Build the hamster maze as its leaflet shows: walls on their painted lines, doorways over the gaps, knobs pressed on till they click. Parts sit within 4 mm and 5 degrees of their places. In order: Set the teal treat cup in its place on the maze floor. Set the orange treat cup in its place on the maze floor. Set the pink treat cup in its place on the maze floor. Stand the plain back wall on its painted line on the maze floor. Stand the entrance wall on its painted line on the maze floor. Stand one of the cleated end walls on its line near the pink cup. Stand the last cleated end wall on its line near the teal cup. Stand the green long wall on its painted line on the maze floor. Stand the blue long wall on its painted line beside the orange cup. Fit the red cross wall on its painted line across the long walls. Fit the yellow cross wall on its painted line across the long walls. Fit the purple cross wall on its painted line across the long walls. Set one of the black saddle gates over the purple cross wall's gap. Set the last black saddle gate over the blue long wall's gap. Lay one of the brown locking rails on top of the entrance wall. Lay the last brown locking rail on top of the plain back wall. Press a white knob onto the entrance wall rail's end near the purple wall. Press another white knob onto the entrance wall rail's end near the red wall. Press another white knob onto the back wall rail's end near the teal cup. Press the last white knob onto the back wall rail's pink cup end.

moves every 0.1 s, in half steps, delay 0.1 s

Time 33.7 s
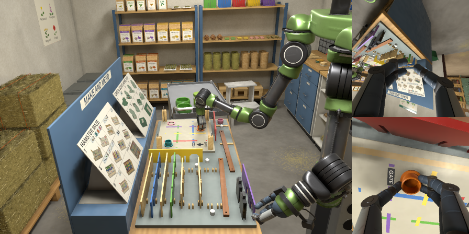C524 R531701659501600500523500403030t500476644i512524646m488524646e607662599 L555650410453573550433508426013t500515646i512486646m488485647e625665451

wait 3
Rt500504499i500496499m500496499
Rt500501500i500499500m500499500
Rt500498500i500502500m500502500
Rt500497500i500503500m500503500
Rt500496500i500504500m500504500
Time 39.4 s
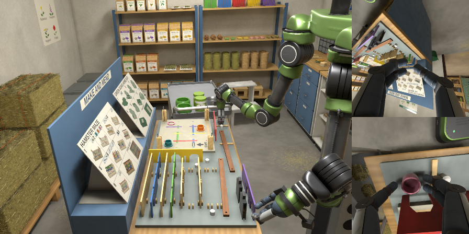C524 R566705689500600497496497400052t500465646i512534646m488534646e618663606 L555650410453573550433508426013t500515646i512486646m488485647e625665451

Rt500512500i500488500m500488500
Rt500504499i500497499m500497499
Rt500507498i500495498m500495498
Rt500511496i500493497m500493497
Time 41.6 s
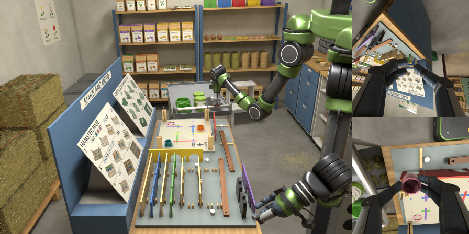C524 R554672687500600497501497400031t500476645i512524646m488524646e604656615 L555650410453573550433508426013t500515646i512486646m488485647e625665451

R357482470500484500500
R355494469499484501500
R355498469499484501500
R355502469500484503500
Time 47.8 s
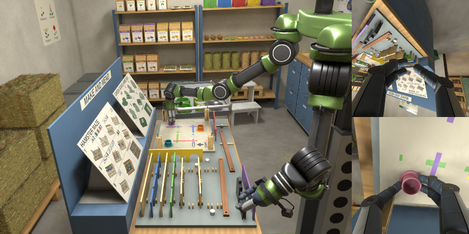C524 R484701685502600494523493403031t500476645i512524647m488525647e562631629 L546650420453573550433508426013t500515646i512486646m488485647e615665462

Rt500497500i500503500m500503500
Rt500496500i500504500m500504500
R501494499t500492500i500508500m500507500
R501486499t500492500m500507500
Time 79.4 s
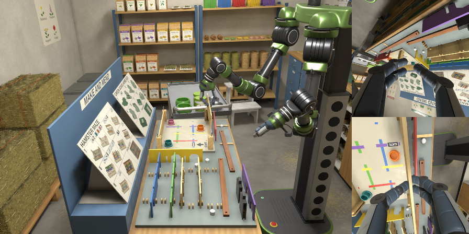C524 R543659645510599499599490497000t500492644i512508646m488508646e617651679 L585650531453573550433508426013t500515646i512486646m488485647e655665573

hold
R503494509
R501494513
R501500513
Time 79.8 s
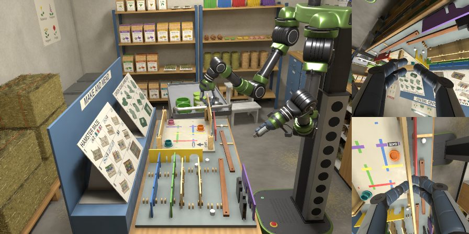C524 R543658646510599499599490497000t500492644i512508646m488508646e617651679 L585650531453573550433508426013t500515646i512486646m488485647e655665573

R501510507
R503512503
R504510502
hold
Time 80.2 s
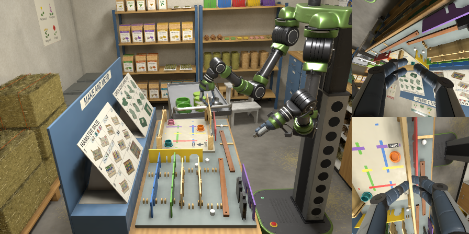C524 R543660647510599499599490497000t500492644i512508646m488508646e618652680 L585650531453573550433508426013t500515646i512486646m488485647e655665573

hold
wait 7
R501498504
hold
hold
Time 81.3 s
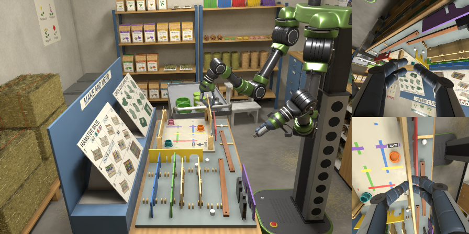C524 R543660647510599499599490497000t500492644i512508646m488508646e618652680 L585650531453573550433508426013t500515646i512486646m488485647e655665573

hold
R501508501502500496500
R501516499502500493500
R501524499502500493500
R500526500
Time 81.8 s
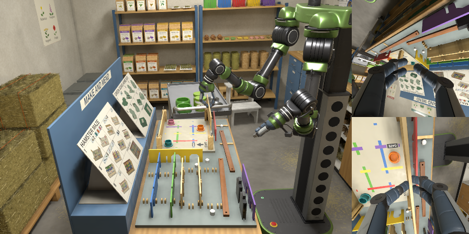C524 R543662647512599500599488497000t500492644i512508646m488508646e618651680 L585650531453573550433508426013t500515646i512486646m488485647e655665573

R501524501t500530481i500471481
R503520503
R503516503
R503516503
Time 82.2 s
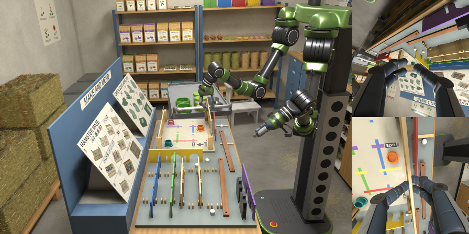C524 R543666647514599500599486497000t500491644i512507646m488508646e619652680 L585650531453573550433508426013t500515646i512486646m488485647e655665573

R501516501
R501516501
R503516503
R503514503
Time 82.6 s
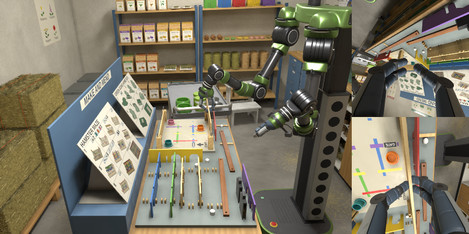C524 R543670647514599500599486497000t500491644i512507646m488508646e620653681 L585650531453573550433508426013t500515646i512486646m488485647e655665573

R503510503
hold
hold
hold
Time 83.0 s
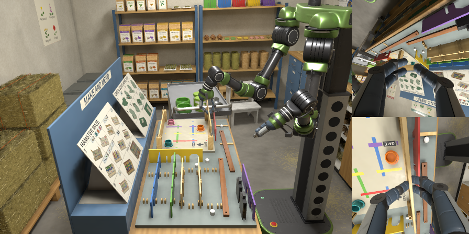C524 R543672646514599500599486497000t500491644i512507646m488508646e621654681 L585650531453573550433508426013t500515646i512486646m488485647e655665573

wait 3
R501488507
R501476507
R501458507
R503446503
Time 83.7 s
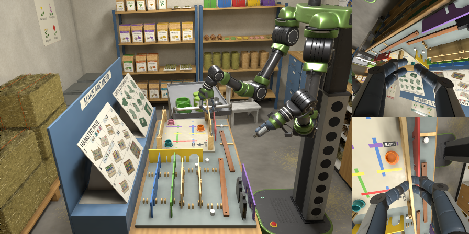C524 R543670646514599500599486497000t500491644i512507646m488508646e620653681 L585650531453573550433508426013t500515646i512486646m488485647e655665573

R504448502
R503460500
R501476501
R503486503
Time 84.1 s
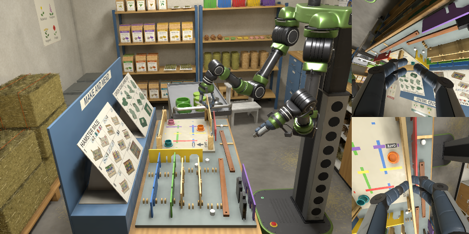C524 R543662647513599500599487497000t500491644i512507646m488508646e617651679 L585650531453573550433508426013t500515646i512486646m488485647e655665573

hold
hold
R501496501m500471482
hold
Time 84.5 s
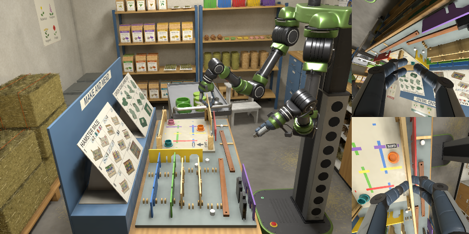C524 R543660647514599500599486497000t500491644i512507646m488508646e617651679 L585650531453573550433508426013t500515646i512486646m488485647e655665573

hold
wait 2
R503508503499500499500
R503516503497502500500
R504524502
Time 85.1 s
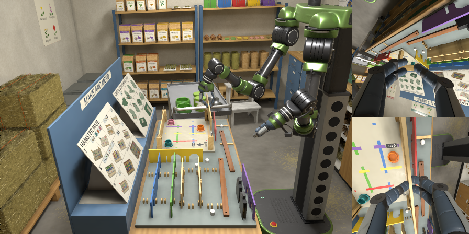C524 R543662647514599500599486497000t500491644i512507646m488507646e617651679 L585650531453573550433508426013t500515646i512486646m488485647e655665573

R504526502
R504524502
R503520503
R503518503
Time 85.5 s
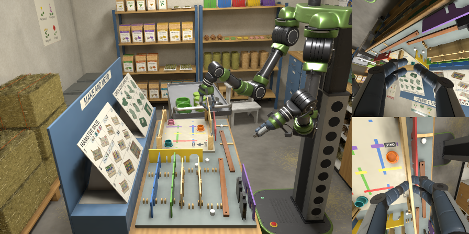C524 R543666646514599499599486496000t500491644i512507646m488507646e619652680 L585650531453573550433508426013t500515646i512486646m488485647e655665573

R503516503
R501516501
R501516501
R503516503
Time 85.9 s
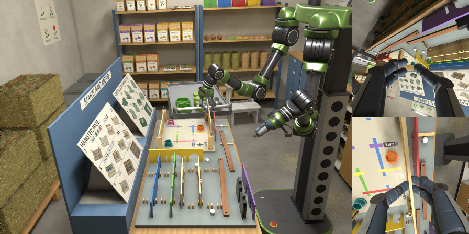C524 R543669646514599499599486496000t500491644i512507646m488507646e620653681 L585650531453573550433508426013t500515646i512486646m488485647e655665573

R503514503
hold
R501504501
hold
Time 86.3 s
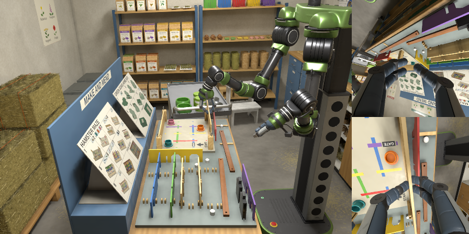C524 R543672646514599499599486496000t500491644i512507646m488508646e621654681 L585650531453573550433508426013t500515646i512486646m488485647e655665573

hold
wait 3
R503510503
R503524503
R503540503
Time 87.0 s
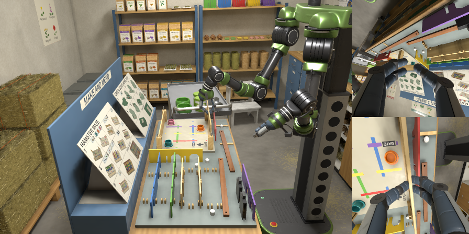C524 R543672646514599499599486496000t500491644i512507646m488507646e621654681 L585650531453573550433508426013t500515646i512486646m488485647e655665573

R503548503
R503554503t500529482m500471481
R503556503
R504546502499500499500
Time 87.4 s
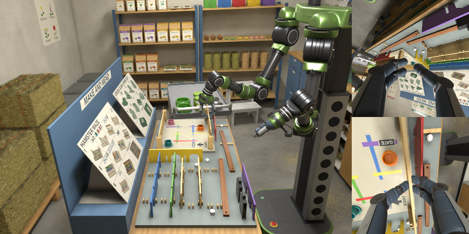C524 R543680646514599499599486496000t500491644i512507646m488507646e624656683 L585650531453573550433508426013t500515646i512486646m488485647e655665573

R504536502499500496500
R504522502
R504514502
hold
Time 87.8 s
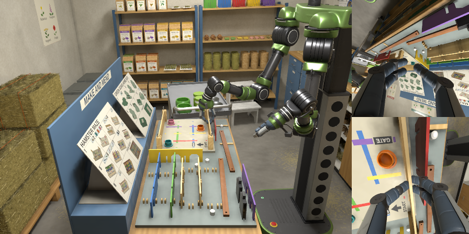C524 R543688646516599499599484496000t500491644i512507646m488507646e625657684 L585650531453573550433508426013t500515646i512486646m488485647e655665573

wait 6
Rt500516492i500484492m500484492
R504500502t500501500i500499500m500499500
Rt500499500i500501500m500501500
Rt500498500i500503500m500503500
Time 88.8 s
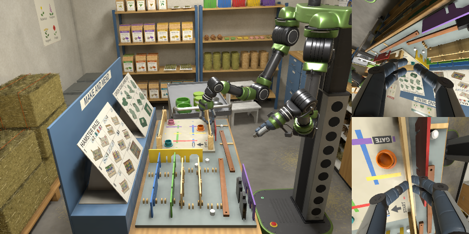C524 R543688646516599499599484496001t500490645i512508646m488508646e625657684 L585650531453573550433508426013t500515646i512486646m488485647e655665573

Rt500498500i500503500m500503500
hold
hold
R503486503t500499499
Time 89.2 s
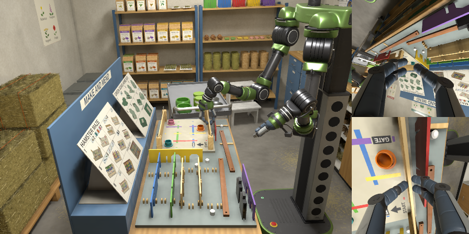C524 R543688646516599499599484496007t500487645i512511646m488511646e625657684 L585650531453573550433508426013t500515646i512486646m488485647e655665573

R503472503
R500450500
R499438496
R492442483501498504500i500502500m500502500
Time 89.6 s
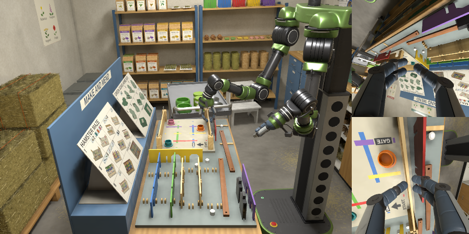C524 R543683646516599498599484496008t500486644i512511646m488511646e624656683 L585650531453573550433508426013t500515646i512486646m488485647e655665573

R487456468501498507500t500500501
R486474461501498510500t500499501i500502500m500502500
R488488467i500502500m500502500
R493496481500500506500t500499501
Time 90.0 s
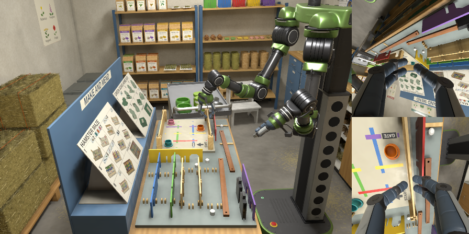C524 R541676641512599499599488497010t500486645i512513646m488513646e621653680 L585650531453573550433508426013t500515646i512486646m488485647e655665573

hold
hold
hold
hold
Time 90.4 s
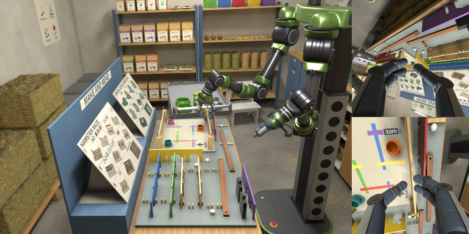C524 R540676639510599499599490497012t500485645i512514646m488514646e621653678 L585650531453573550433508426013t500515646i512486646m488485647e655665573

hold
B501503500
B503510500
B506517500
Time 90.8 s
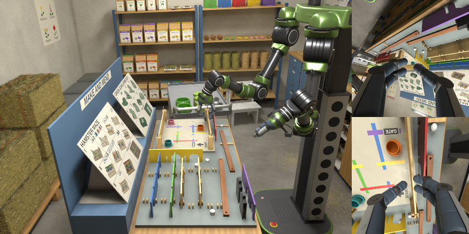C524 R540676639510599499599490497012t500485645i512514646m488514646e621653678 L585650531453573550433508426013t500515646i512486646m488485647e654665573

B508524500
B510531500
B512538500
B514543500
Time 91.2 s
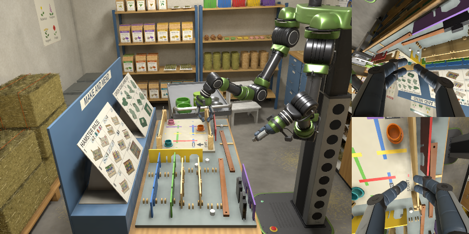C524 R535676625510599499599490497012t500485645i512514646m488514646e616653664 L580650517453573549433508426013t500515646i512486646m488485647e650665559

B516547500
B517552500
B519556500
B520559500
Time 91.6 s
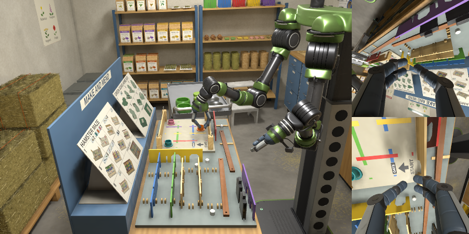C524 R528676603510599499599490497012t500485645i512514646m488514646e609653642 L573650495453573549433508426013t500515646i512486646m488485647e643665536

B520561500
B520563500
B521564500
B522564500
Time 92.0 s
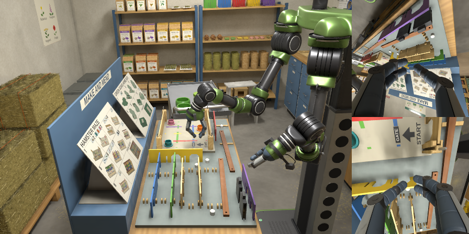C524 R521676579510599499599490497012t500485645i512514646m488514646e603653622 L566650471453573550433508426013t500515646i512486646m488485647e636665516

B521563500
B520561500
B519558500
B519555500
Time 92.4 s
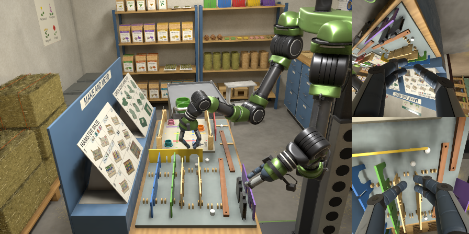C524 R512676552510599499599490497012t500485645i512514646m488514646e594653595 L557650444453573550433508426013t500515646i512486646m488485647e628665489

B517552500
B516547500
B514542500
R503498503 B512536500
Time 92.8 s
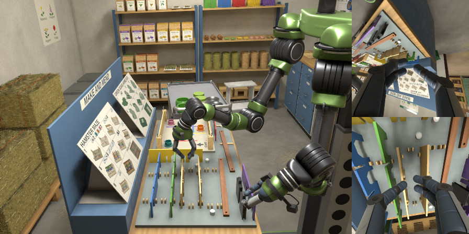C524 R504676528510599499599490497012t500485645i512514646m488514646e585653568 L549650420453573550433508426013t500515646i512486646m488485647e619665463

B509530500
B508523500
B506517500
B503510500
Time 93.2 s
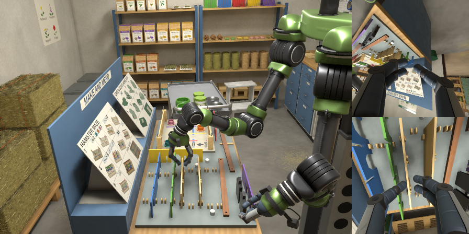C524 R501676518510599499599490497012t500485645i512514646m488514646e582653559 L546650410453573550433508426013t500515646i512486646m488485647e616665454

hold
hold
hold
hold
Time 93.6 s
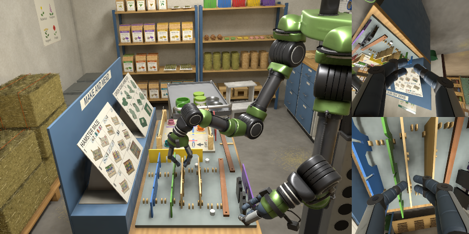C524 R501676517510599499599490497012t500485645i512514646m488514646e582653556 L546650409453573550433508426013t500515646i512486646m488485647e615665451

hold
R500508500
R500518503
R503536506
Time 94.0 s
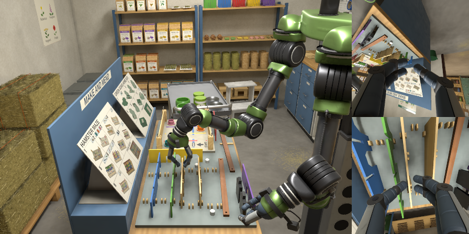C524 R500677517510599499599490497012t500485645i512514646m488514646e582653556 L546650409453573550433508426013t500515646i512486646m488485647e615665451

R503550506
R503558506
R503558503
R501548501
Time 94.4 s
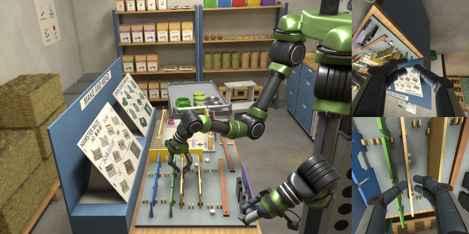C524 R500687517510599499599490497012t500485645i512514646m488514646e584655558 L546650409453573550433508426013t500515646i512486646m488485647e615665451

R501536501
R501518501501500501500
hold
hold
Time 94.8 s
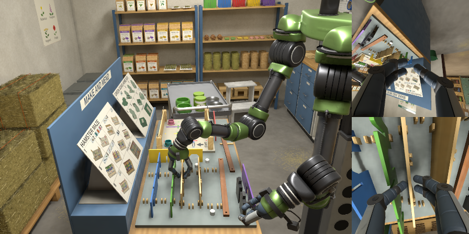C524 R500692517510599500599490497012t500485645i512514646m488514646e585655559 L546650409453573550433508426013t500515646i512486646m488485647e615665451

hold
Rt500505500i500496500m500496500 L503498503
R500500503
Rt500505500i500496500m500496500
Rt500505500i500495500m500495500
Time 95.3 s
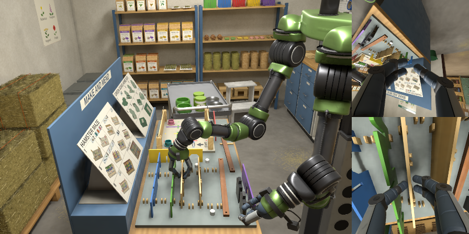C524 R500692517510600500599490497006t500489646i512511646m488512646e585655559 L546650409453573550433508426013t500515646i512486646m488485647e615665451

R501498501t500501500
Rt500501500i500499500m500499500
Rt500515492i500490495m500490495
R501498501t500528483i500480489m500480489
